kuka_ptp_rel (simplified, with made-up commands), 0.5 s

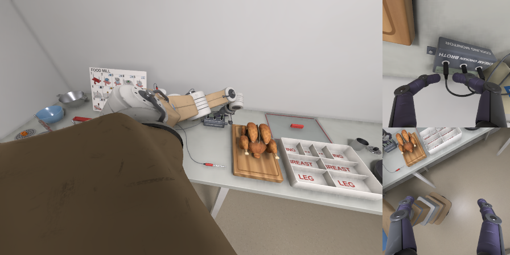R joints 19 115 19 142 -53 35 -129, 285 -293 412, 36 38 -85, 48 -86 -18, 126, tips 0 -74 146, 0 74 147. L joints 49 38 -27 37 -32 -64 13, 493 631 69, 13 53 -84, -97 25 0, 21, tips 0 19 130, 0 -18 131. Torso joints 653. Base. Head 67 45. Camera 46 76 645, 27 66 -70, 92 -39 0

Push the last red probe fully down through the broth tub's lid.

R: PTP_REL {A1 0.18, A2 -0.03, A3 0.00, A4 0.04, A5 -0.07, A6 0.11, A7 0.05}
L: PTP_REL {A1 -11.46, A2 0.89, A3 14.31, A4 22.32, A5 -14.48, A6 -14.50, A7 11.70}
L: GRIP(21.1)
L: SET_index({index_x 0.0, index_y 1.7, index_z 0.0})
